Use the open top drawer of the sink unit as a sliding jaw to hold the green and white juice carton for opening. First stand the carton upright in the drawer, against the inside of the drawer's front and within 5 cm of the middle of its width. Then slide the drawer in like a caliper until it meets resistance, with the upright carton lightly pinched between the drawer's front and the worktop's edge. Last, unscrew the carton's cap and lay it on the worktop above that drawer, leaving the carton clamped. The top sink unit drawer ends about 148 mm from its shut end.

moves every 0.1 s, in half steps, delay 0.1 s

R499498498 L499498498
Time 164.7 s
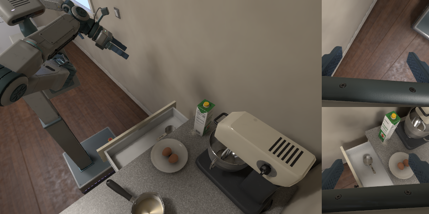C547 R454605428572570501523478405110e388572341 L343662604526596510463520409110e240591597

R499494498 L499494498
R498482497e500486500 L499482498e500486500
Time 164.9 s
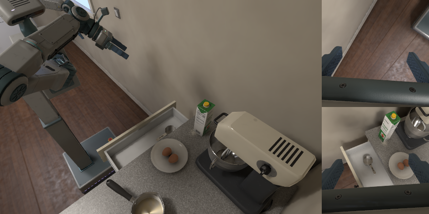C547 R454605428572570501523478405110e388571341 L343662604526596510462519409110e240590597

R498466497e502470499 L499466498e498470501
R498448497e500452500 L499448498e500454500
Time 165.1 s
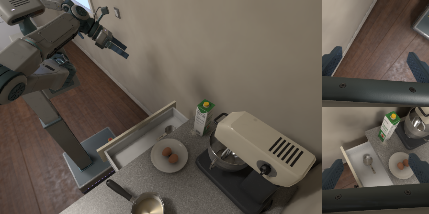C547 R454603428572570501523478405110e387570341 L343659604526596510463519409110e240589597

R498436497e489436505 L498434497e500438496
R499434498e486434504 L498432497e500434496
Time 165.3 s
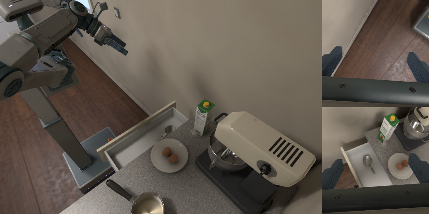C547 R454598427572570501523478405110e387565341 L343655604526596510463519409110e240584597

R497438499e490438504 L499436498e501438497
R497440499e496442500 L497440499e499442498
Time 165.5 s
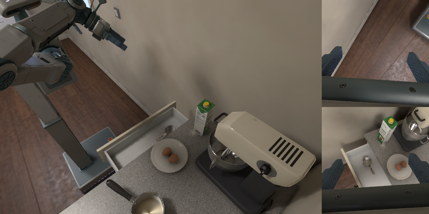C547 R454594427572570501523478405110e386562341 L343650604526596510463519409110e240581597

R499442498e500446500 L499444498e500446500
R499444498e500446500 L499444498e500446500
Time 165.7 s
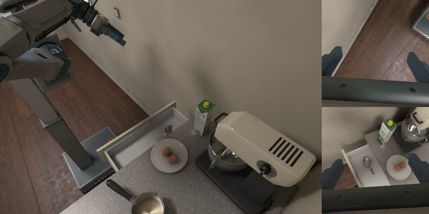C547 R454588428572570501523478405110e386555342 L343645604526596510463519409110e240574596

R499446498e502448499 L499444498e500448500
R498446497e502446499 L499444498e500446500
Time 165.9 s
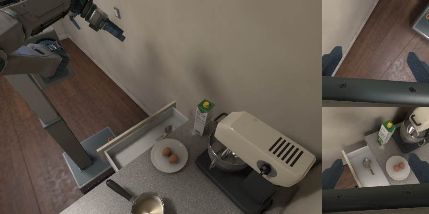C547 R454584428572570501523478405110e386550342 L343640604526596510463519409110e240569596

R498448497e506450499 L499446498e499450503
R498456497e517460494 L499456498e500458507
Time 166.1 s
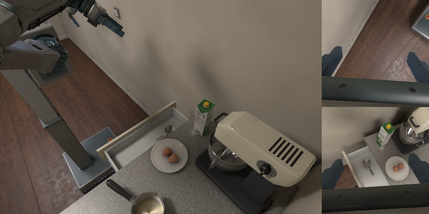C547 R454579428572570501523478405110e386546341 L343636604526596510463519409110e240565596

R499472498e517474494 L499472498e500474507
R499486498
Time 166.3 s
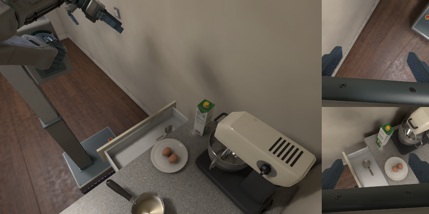C547 R454577428572570501523478405110e388543341 L343633604526596510463519409110e240562597

hold
hold
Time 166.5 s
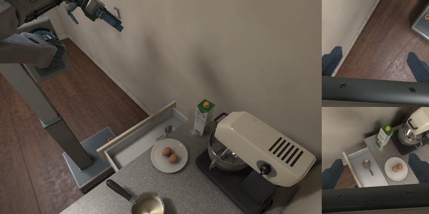C547 R454576428572570501523478405110e388543341 L343633604526596510462519409110e240562597

hold
hold
R512504504501496506500
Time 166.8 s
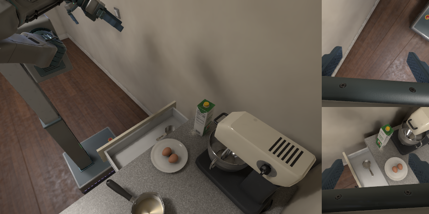C547 R454576428572570501523478405110e388543341 L343633604526596510463519409110e240562597

R530516514501492513500
R558534528503486527500
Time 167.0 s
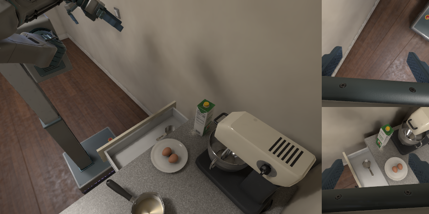C547 R454576428571570501523478405110e389543341 L343633604526596510463519409110e240562597

R578552538503480536500
R592568549509474541500
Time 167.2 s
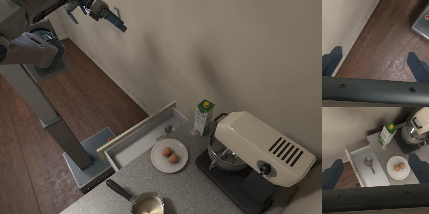C547 R459579430565576505530481406110e401546342 L343633604526596510463520409110e240562597

R596580555513470544500
R592584560519468542500
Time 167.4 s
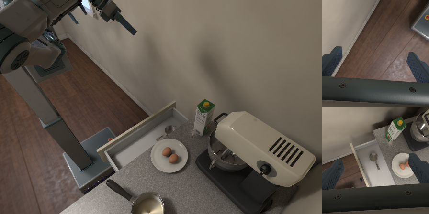C547 R467585435555583511539487409110e413552343 L343633604526596510463519409110e240562597

R588586561524466542500
R583584561532464539500
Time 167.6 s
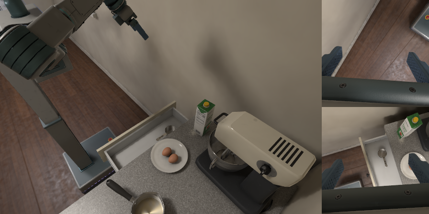C547 R474591439545587518546495411110e418555344 L344633604526596510462519409110e240561597

R582584559535464537500
R585584553542464533500
